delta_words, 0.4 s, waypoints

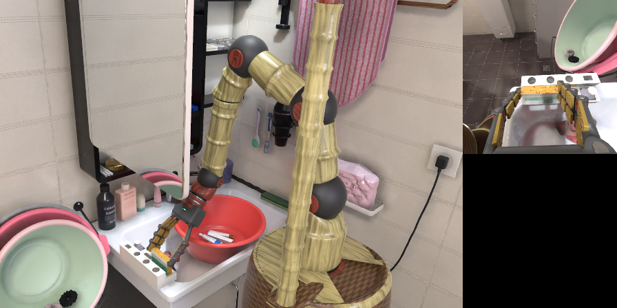R -158 805 1037, -47 75 -47, -71 0 71, 80. Camera 971, 3 40 92, 100 -6 0

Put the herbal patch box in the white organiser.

R right 1 down 10 away 1 tipnear 1 tipleft 1 close 6
